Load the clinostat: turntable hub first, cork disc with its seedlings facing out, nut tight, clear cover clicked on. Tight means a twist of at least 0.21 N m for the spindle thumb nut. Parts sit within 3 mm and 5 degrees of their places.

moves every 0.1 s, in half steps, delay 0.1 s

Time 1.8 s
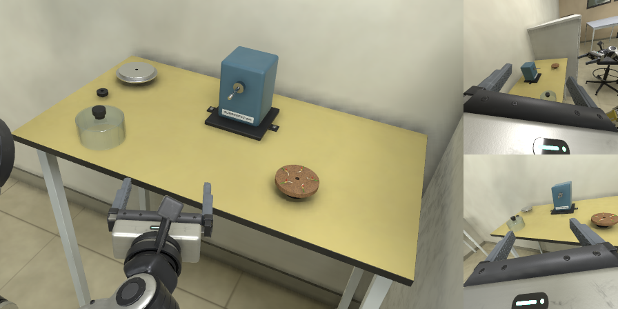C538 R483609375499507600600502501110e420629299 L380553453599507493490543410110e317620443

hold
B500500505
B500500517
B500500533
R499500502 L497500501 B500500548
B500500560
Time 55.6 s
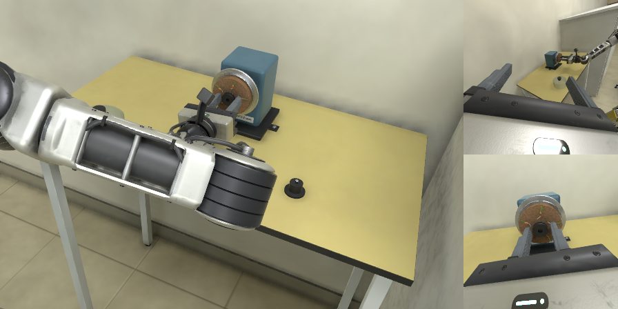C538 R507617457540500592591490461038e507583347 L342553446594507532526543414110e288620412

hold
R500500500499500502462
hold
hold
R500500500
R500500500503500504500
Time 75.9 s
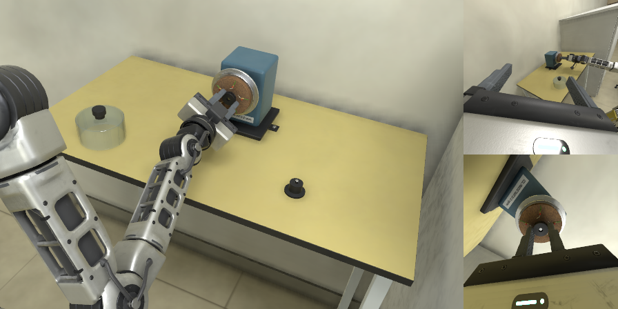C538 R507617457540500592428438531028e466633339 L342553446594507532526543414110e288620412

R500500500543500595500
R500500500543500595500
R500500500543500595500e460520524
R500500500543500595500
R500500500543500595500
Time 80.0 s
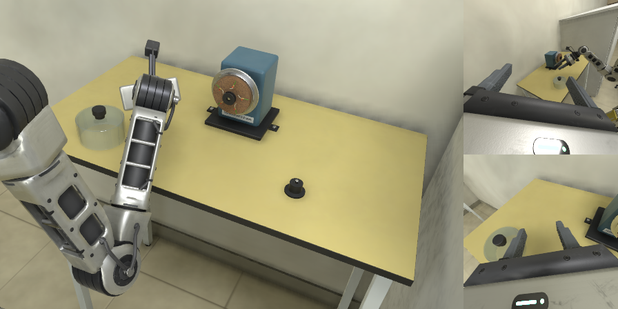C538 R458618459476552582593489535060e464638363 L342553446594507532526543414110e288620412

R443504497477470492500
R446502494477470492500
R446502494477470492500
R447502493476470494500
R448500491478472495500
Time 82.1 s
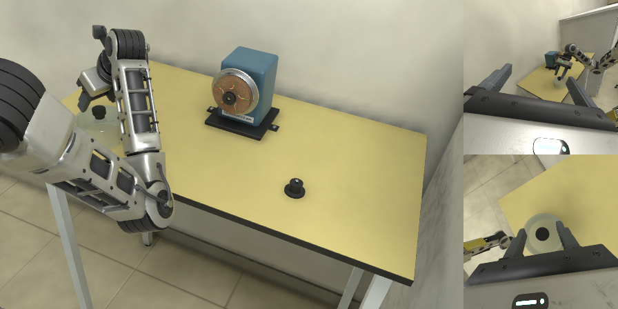C538 R433624455455580540566500576060e472630383 L342553446594507532526543414110e288620412

R500520500
R500518500
R500514500
R500510500
hold
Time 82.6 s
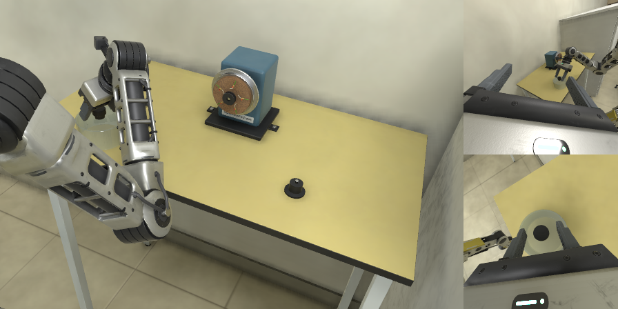C538 R433630455455580540566500576060e471632379 L342553446594507532526543414110e288620412

hold
hold
R500500500500500500460
R500500500500500500460
R500500500500500500460
R500500500500500500471
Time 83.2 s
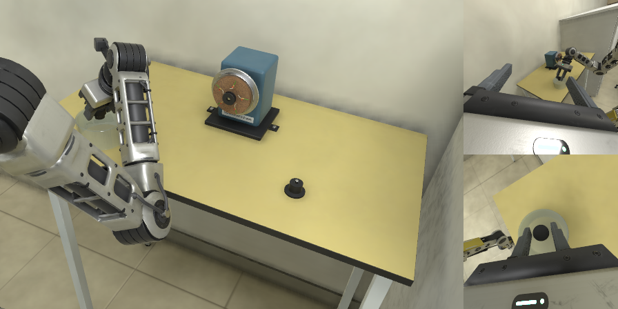C538 R433630455455580540566500576028e471632379 L342553446594507532526543414110e288620412

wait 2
R500496500
R500492500
R500484500
R500474500
R500472500
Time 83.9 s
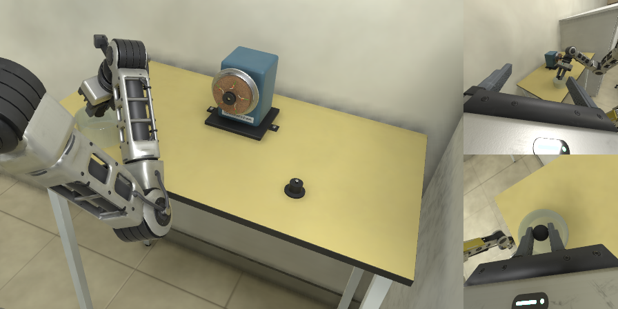C538 R433627455455580540566500576028e471631381 L342553446594507532526543414110e288620412

R500478500
R500488500
hold
R500498500
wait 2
R512498499503500499500
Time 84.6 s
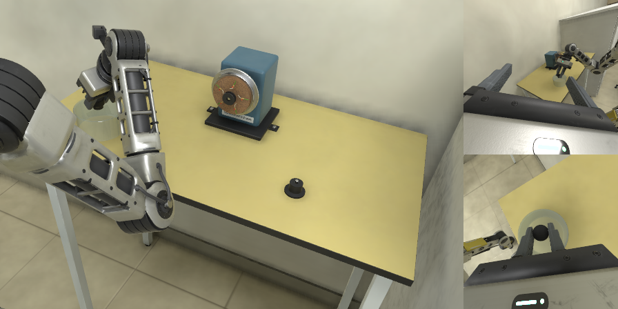C538 R433624455455580540566500576028e472630384 L342553446594507532526543414110e288620412

R526496498508500498500
R547494493516500495500
R563494488524500493500
R579492483531500489500
R585488481533500488500
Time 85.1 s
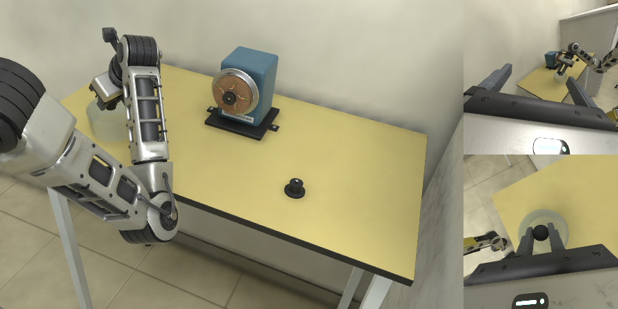C538 R442622454457576549565489575028e475630376 L342553446594507532526543414110e288620412

R579488479534500486500
R573490478534500486500
R565492476534500486500
R559492474534500486500
R554492474533502486500
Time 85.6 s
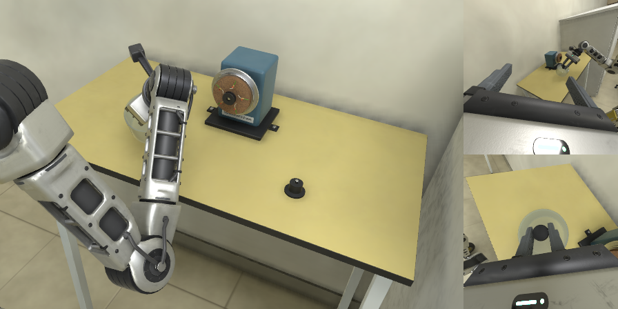C538 R464619447466560573561456565028e471633351 L342553446595507532526543414110e288620412

R549492476533502486500
R543492478535500485500
R543494479535500485500
R542496481533500484500
R538496484533502484500
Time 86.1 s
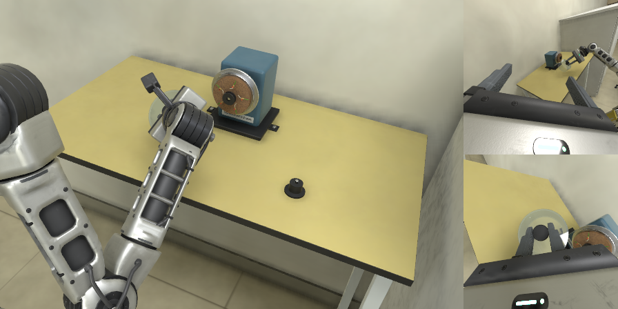C538 R476617442473540587555432549028e461636341 L342553446594507532526543414110e288620412

R535496489534502486500
R536496492533502486500
R535496494533502484500
R534498495533502484500
R534498500535502485500
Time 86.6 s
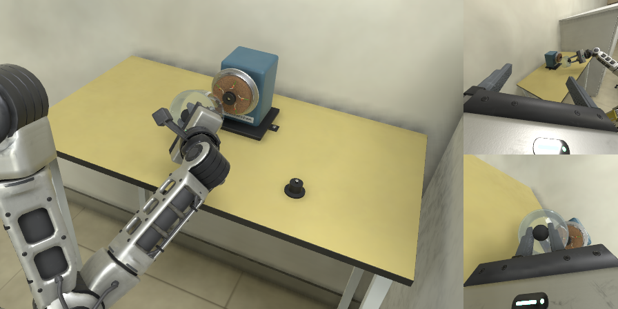C538 R487616438478512597543412521028e449639341 L342553446594507532526543414110e288620412

R533498502533502484500
R529500504532502483500
R529500504528502485500
R524500506523500490500
R519500508515500492500
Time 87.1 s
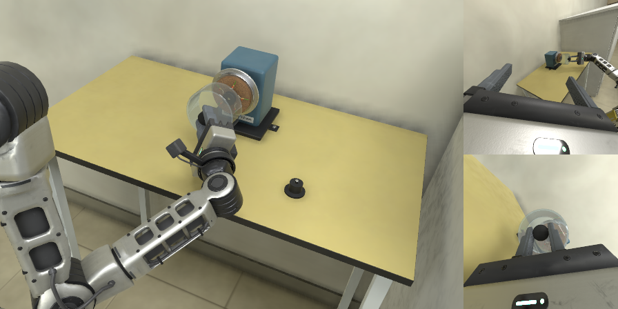C538 R495616439480488597532405495028e446641349 L342553446594507532526543414110e288620412

R511498508509500496500
R505498507504500497500
R502500505
hold
R501500503
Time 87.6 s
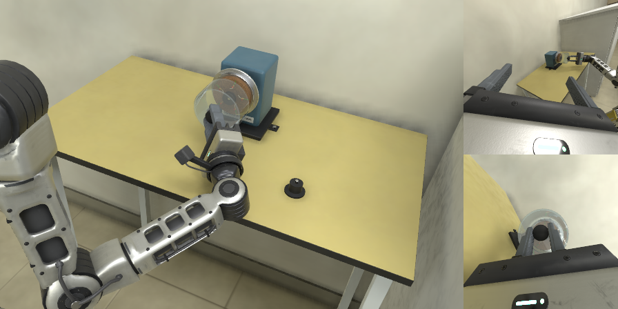C538 R497616441479481596528405487028e448642353 L342553446594507532526543414110e288620412

hold
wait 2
R500500500
R501500503
R504500509
R506500514
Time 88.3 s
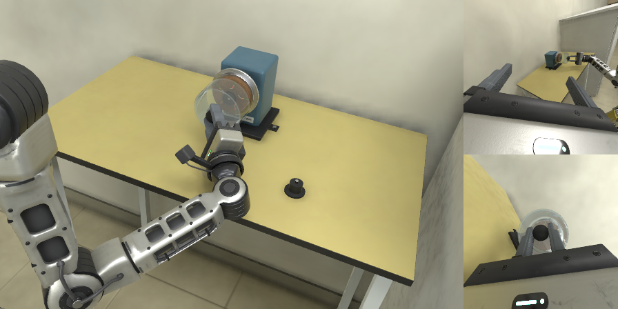C538 R498616441479481596528405488028e448642353 L342553446594507532526543414110e288620412

R509500521
R509500525
R511500526
R510500523
R509500518
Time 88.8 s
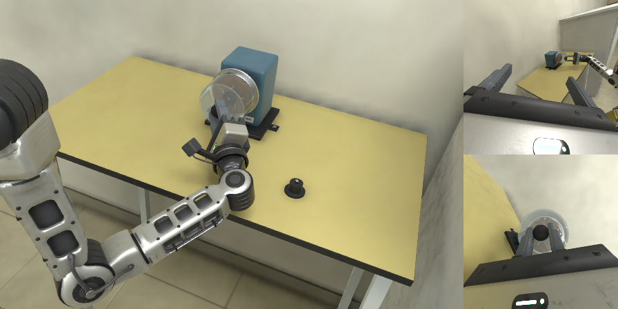C538 R500616447479481596528405488028e451641357 L342553446594507532526543414110e288620412

R508500515
R507498513
R503500511
R502500508
R502500508
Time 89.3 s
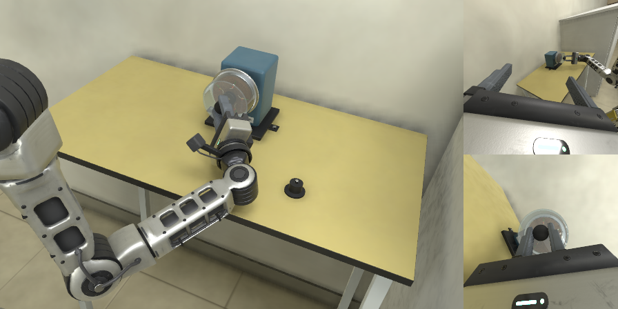C538 R502616450479481596528405488028e453641360 L342553446594507532526543414110e288620412

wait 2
R503500506
R502500505
R501500503
R500500500
R499500497
R497500496
hold
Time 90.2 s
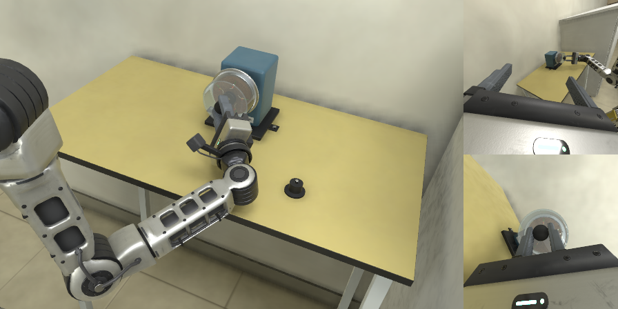C538 R502616450479481596528405488028e453641360 L342553446594507532526543414110e288620412

hold
R497500496500500500522
hold
hold
hold
R501502498
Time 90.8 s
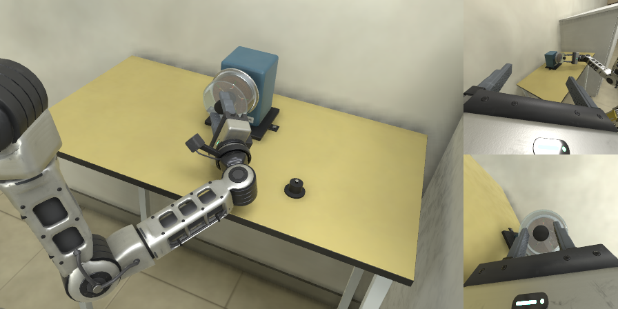C538 R501616450479481596528405488050e453641359 L342553446594507532526543414110e288620412

R502502492
R504502484
R504502475
R501498464
R497492453497500501500
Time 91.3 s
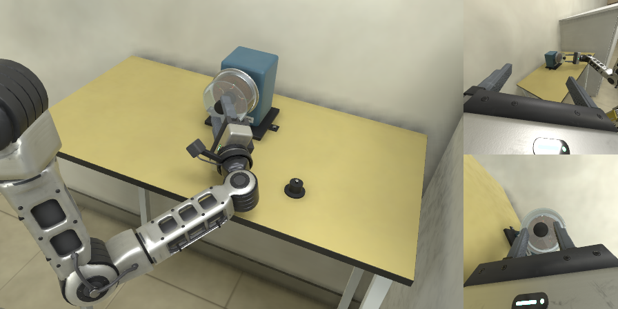C538 R502617445479481596528405488050e452641356 L342553446594507532526543414110e288620412

R491484448493498501500
R486476450491498500500
R486476459491498500500
R488482471493500501500
R492488485
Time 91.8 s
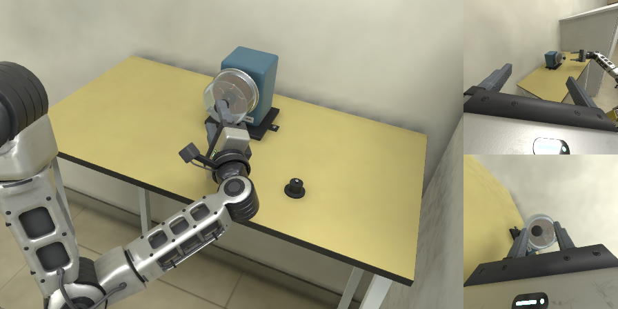C538 R499612433478488597529404495050e451640347 L342553446594507532526543414110e288620412

hold
hold
hold
R500500500
hold
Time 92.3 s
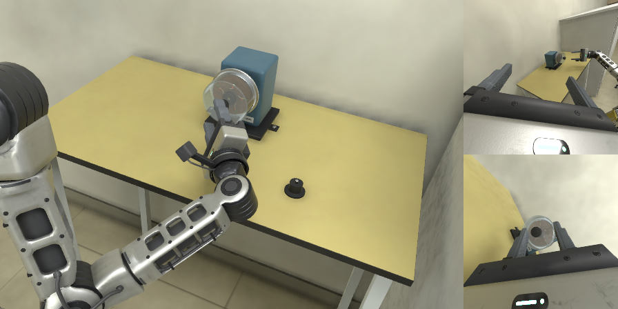C538 R499611432479489597529404495050e451640345 L342553446594507532526543414110e288620412

hold
hold
hold
hold
hold
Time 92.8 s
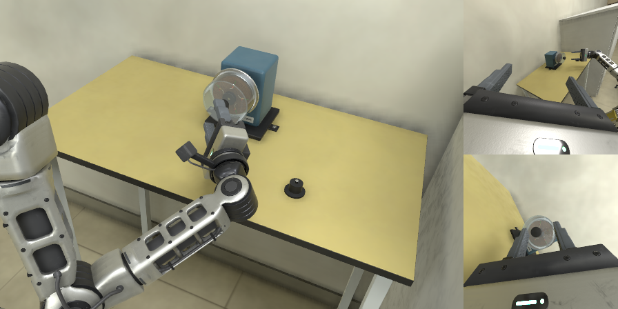C538 R499611432479489597529404495050e451640345 L342553446594507532526543414110e288620412

done
